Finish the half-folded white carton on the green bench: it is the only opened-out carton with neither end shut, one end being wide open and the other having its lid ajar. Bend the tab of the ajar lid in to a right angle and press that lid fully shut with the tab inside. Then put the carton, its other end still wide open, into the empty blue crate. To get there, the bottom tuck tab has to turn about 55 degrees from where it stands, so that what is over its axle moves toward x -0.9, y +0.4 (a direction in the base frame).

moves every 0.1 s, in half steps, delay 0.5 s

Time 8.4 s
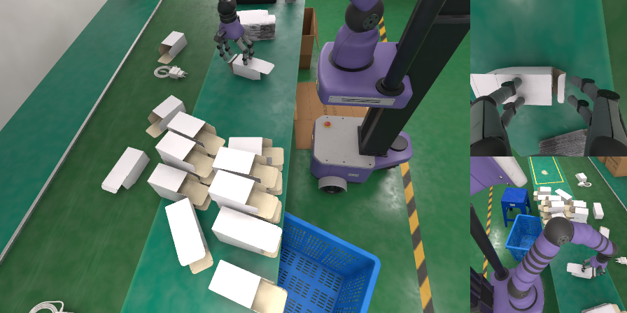C557 R481659469506600497415507552079t518450647i518544648m482543648r482450646e543547460

R498514500493500489500
R500514500493500491500
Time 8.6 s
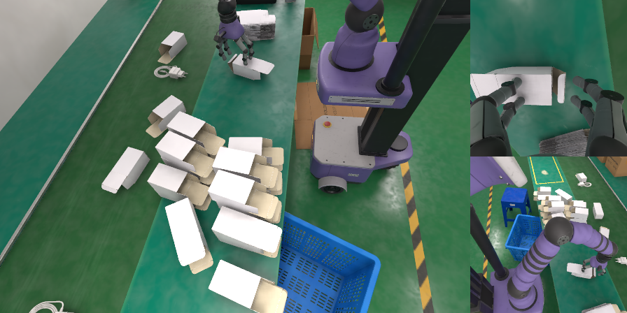C557 R481659469506600497415507552081t518450647i518547646m482547647r482450646e543547460

R502512500495500494500
hold
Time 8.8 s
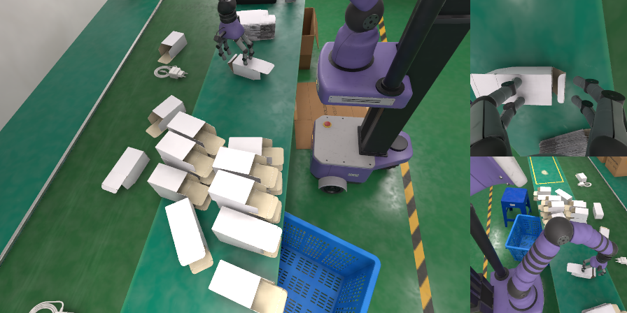C557 R481659469507600496415508552081t518450647i518547646m482548647r482450646e543547460

R502508498
hold
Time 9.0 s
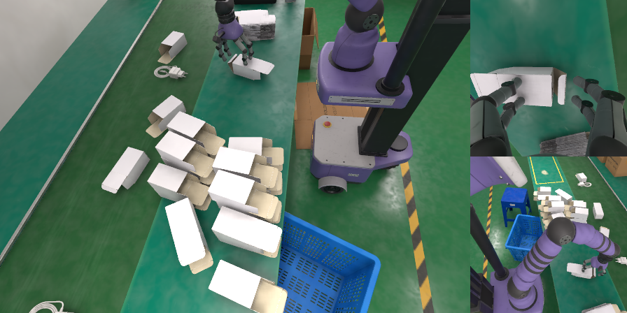C557 R481660469511599493416513552081t518450647i518547646m482548647r482450646e541548460

Ri500490501m500492500
Ri500488501m500486500
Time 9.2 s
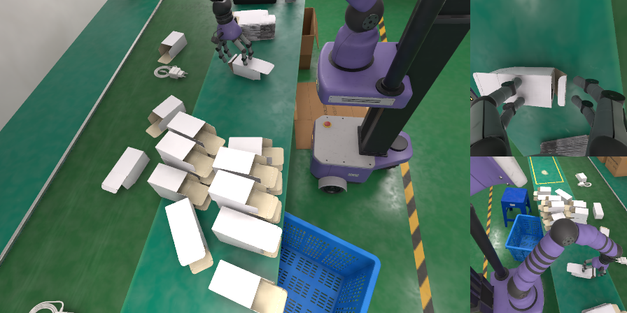C557 R481661469515598491416518552082t518450647i518547646m482548647r482450646e538550460

Ri500489502m500488501
Ri500490501m500490501
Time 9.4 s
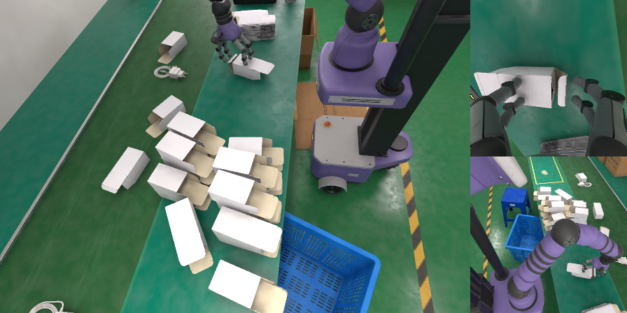C557 R481661469516598490416519552082t518450647i518547646m482548647r482450646e537551461

Ri500489501m500490501
Ri500489500m500489500
Ri500488500m500489500
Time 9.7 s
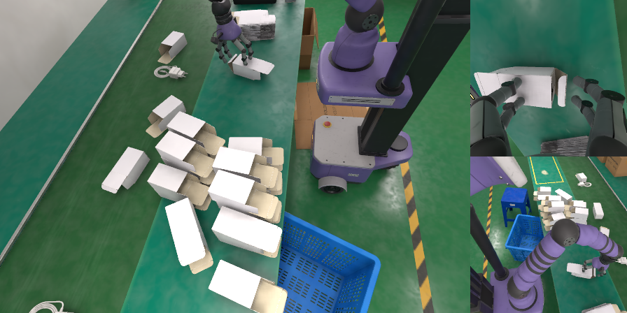C557 R481661469516598490416519552080t518450647i518545646m482546647r482450646e537551461

Ri500488499m500489499
hold
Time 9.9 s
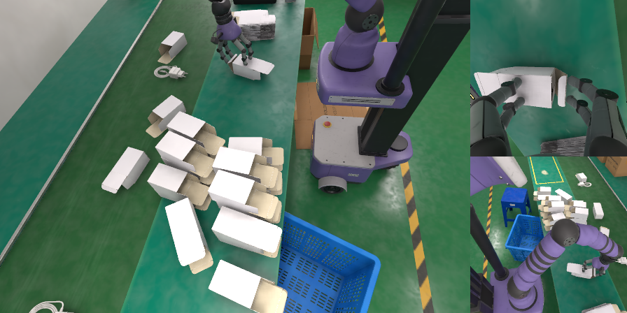C557 R481661469516598490416519551070t518450647i518536648m482536647r482450646e537551461

hold
hold
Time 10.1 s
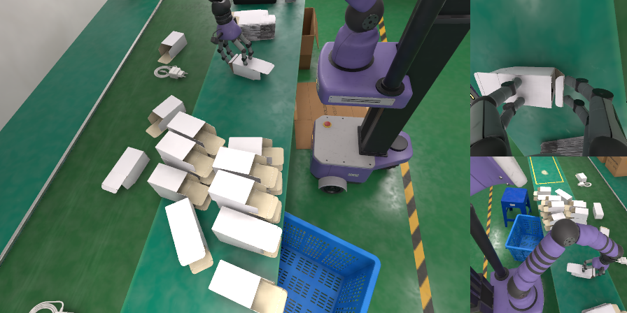C557 R481661469516598490416519552066t518450647i518531648m482531648r482450646e537551461

hold
hold
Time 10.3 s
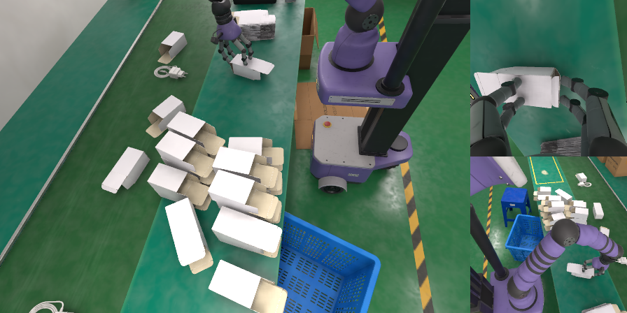C557 R481661469516598490416519552059t518450647i518524648m482525648r482450646e537551461

hold
hold
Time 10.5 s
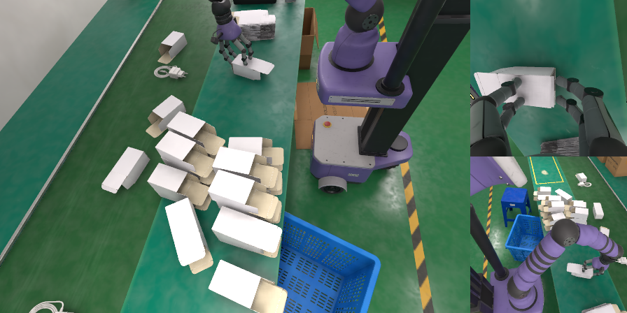C557 R481661469516598490416519552052t518450647i518517648m482518647r482450646e537551461

hold
R502508498503500506500
R502508498505500508500
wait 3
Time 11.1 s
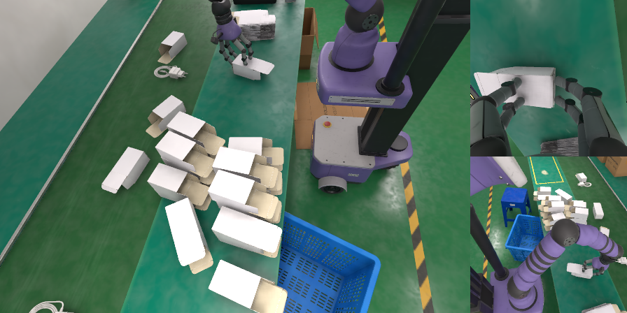C557 R481661469516598490416519552051t518450647i518517648m482517647r482450646e537551461

Ri500490498m500490499
hold
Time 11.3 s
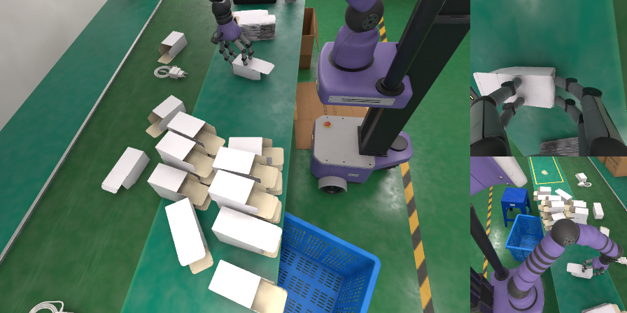C557 R481661469515598491416518551051t518449647i518517648m482517647r482449646e537551461

Ri500488497m500489498
Ri500488496m500488496r500501501
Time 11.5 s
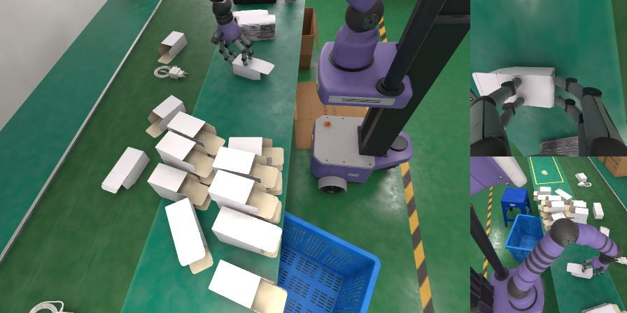C557 R481661469515599492416517552051t518449647i518517648m482517647r482449645e538550460

Ri500487495m500487495
Rt500502500i500487494m500486494r500503501
hold
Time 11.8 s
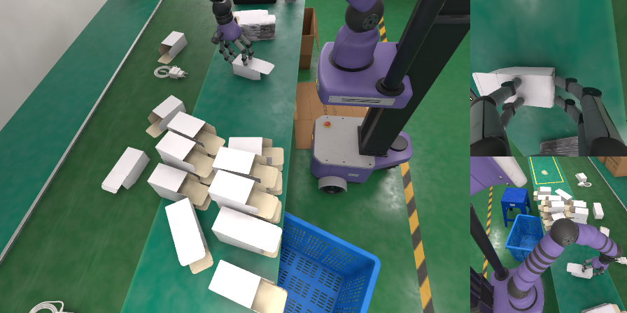C557 R481661469515599492416517552050t518449647i518515647m482515647r482449645e538550460

Ri500501500m500502500r500507501
Ri500503501m500504501
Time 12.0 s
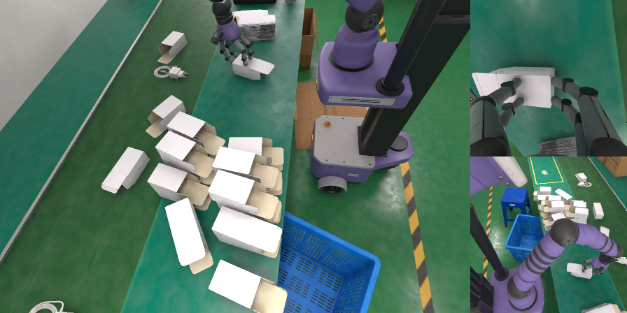C557 R481661469514599492416517552046t518449647i518510647m482510647r482448645e538550460

Ri500503501m500505500
Rm500503500r500505501
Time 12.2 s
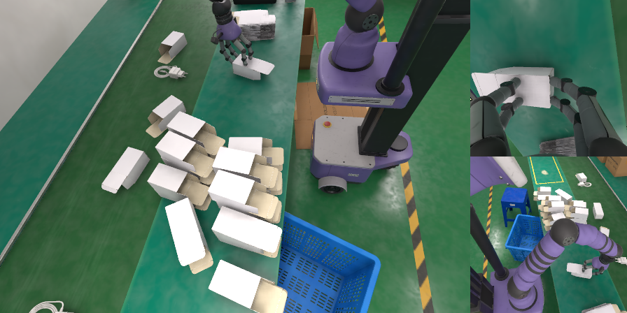C557 R481661469515599492416517552043t518447646i518506646m482505646r482445645e538550460

Ri500499500m500501500
Rt500501500i500497500m500498500
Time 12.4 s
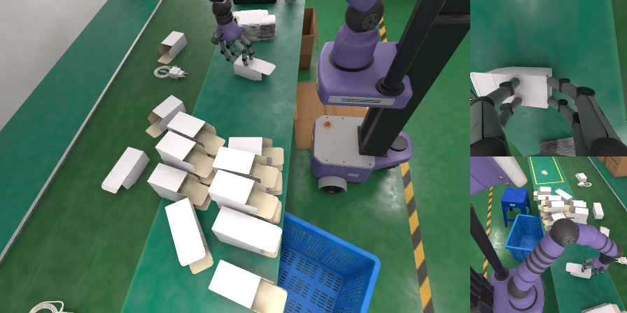C557 R481661469514599492416517552042t518446646i518505645m482504645r482444645e538550460

Re506496518
Re507494534
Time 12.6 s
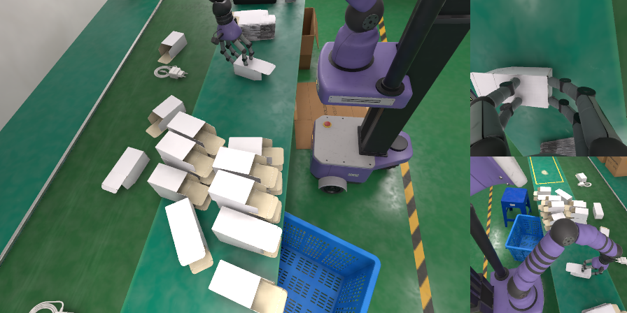C557 R481661469515599491416517552044t518448646i518507646m482507646r482446645e538550460

Re505496540
Ri500498498m500498500e505496540
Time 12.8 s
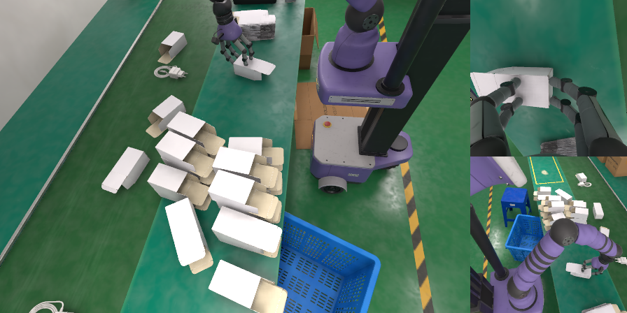C557 R481661469514599491416517552044t518448646i518508646m482509646r482446645e538550460

Ri500497497e505498540
Ri500496496m500496499e505500540
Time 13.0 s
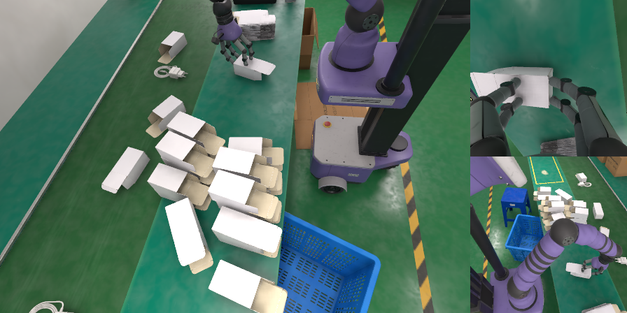C557 R481661469514599492416517552044t518448646i518508646m482508646r482446645e538550462

Ri500495497m500496499e505502540
Ri500494498m500495498e505502540
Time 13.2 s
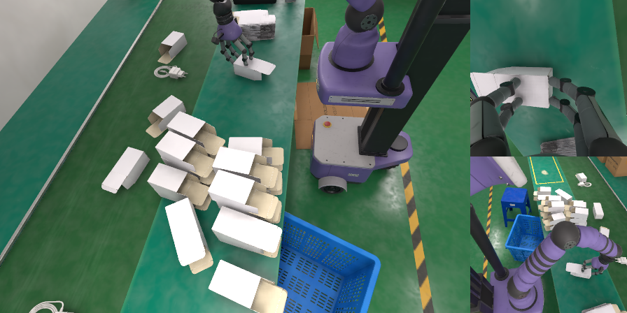C557 R481661469514599492416517552044t518448646i518507647m482508646r482446645e538550464

Ri500494499e504504542
Re504506542
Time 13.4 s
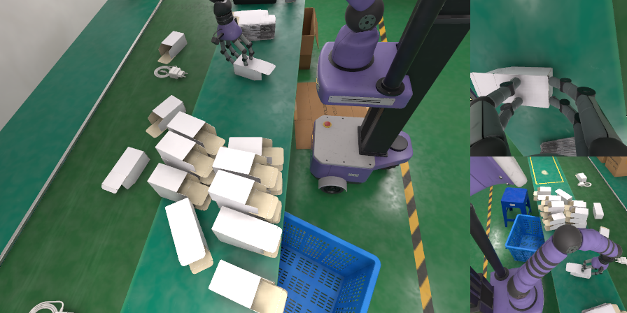C557 R481661469514599492416516552044t518448646i518507646m482507646r482446645e539550471

Re504508542
R502502500t500501500i500501500m500501500r500504501e507506538
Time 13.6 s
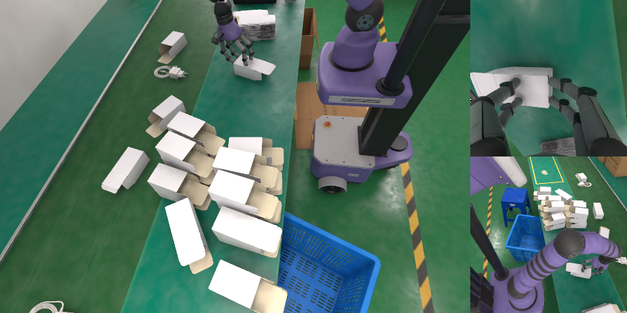C557 R481661469514599492416517552043t518448646i518507644m482507646r482446645e539550473

R500482502i500501500m500501500r500501500e514496519
R498460502499504506500t500499500r500499500
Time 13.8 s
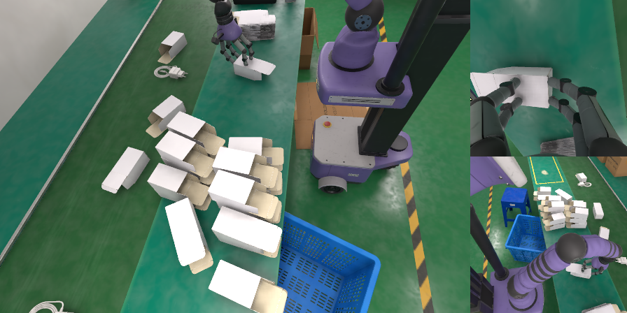C557 R481661469514599492416517552043t518447646i518506644m482506646r482445645e539550477

R500448502491516515500t500497500i500508500m500508500r500495500
R506456501484528523500t500493500i500520501m500519501r500492501
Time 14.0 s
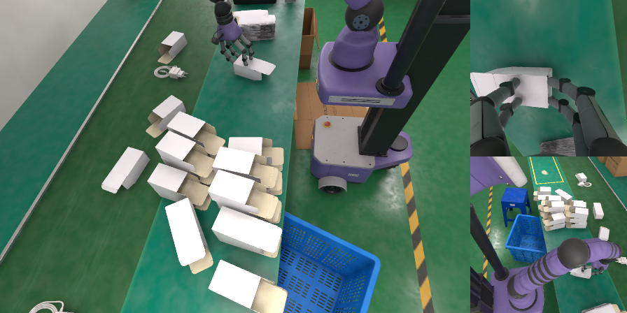C557 R481661469514599492416516552042t518447646i518505645m482506646r482445645e539551482

R512472499478536528500t500489500i500531501m500529501r500488501
R515488493475540530500t500489501i500533502m500531501
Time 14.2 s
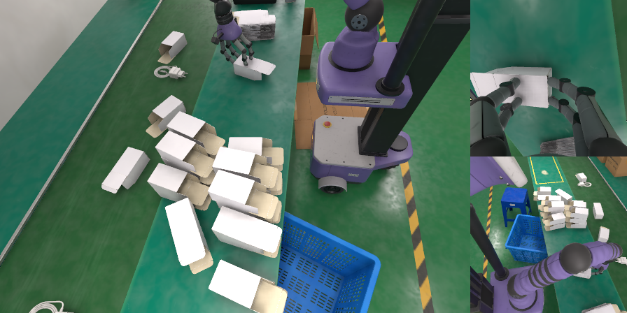C557 R481660469514599492416516552042t518448646i518506645m482506646r482447645e540552487

R517494492475544530500t500496500i500528500m500528500r500496500
R518494494474548526500t500502500i500518499m500519499r500501500
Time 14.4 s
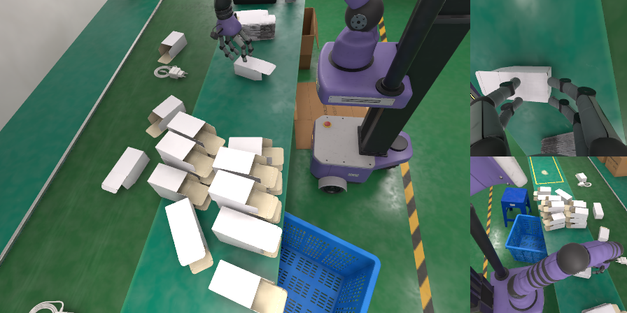C557 R481655469511599490417514554043t518447646i518507645m482507646r482446645e542550487

R518494494476550524500t500505500i500509499m500511499r500504500
R517494492478550522500t500505500i500504500r500504500
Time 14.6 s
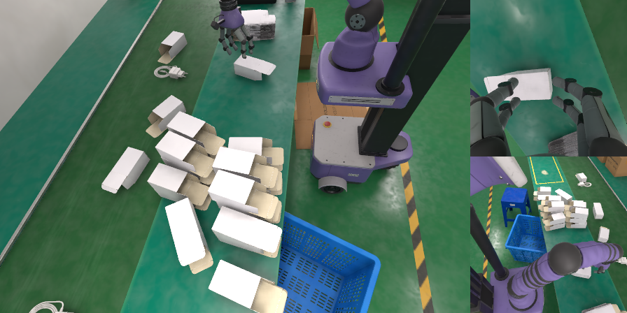C557 R482651469496598480425510565068t518440646i518524646m482523647r482437646e554544486

R517492488481550518500t500504500m500502500r500504500
R515492491487552513500t500504500r500504500
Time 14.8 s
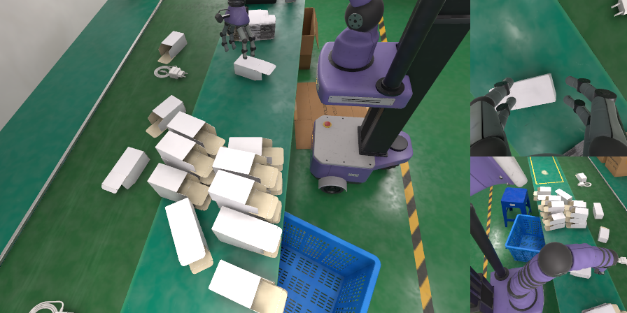C557 R483650468485595474433509573089t518435647i518540647m482538647r482433646e558543486

R515492489493552511500t500504500r500505500
R515492489495550508500t500504500r500505500
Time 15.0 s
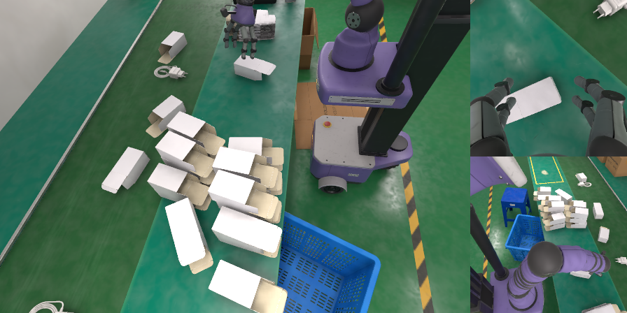C557 R484649467467589469451511586097t518438647i518551646m482551646r482435646e568539484

R515492489501552506500t500504500r500505500e530494383
R517494486506556503500r500504500e531504353
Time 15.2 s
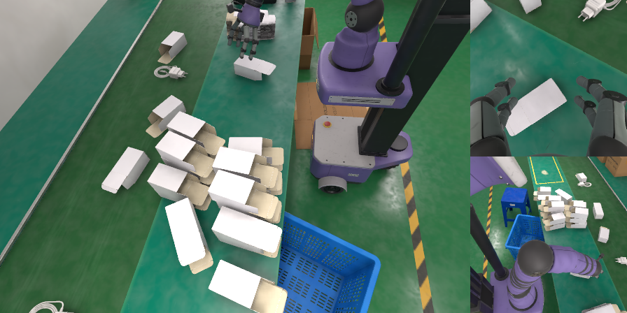C557 R486648466457585470463514592096t518440647i518553646m482553646r482437646e571538483

R517494482512558503500t500501500r500503500e533510395
R514492481518556504500e525504468
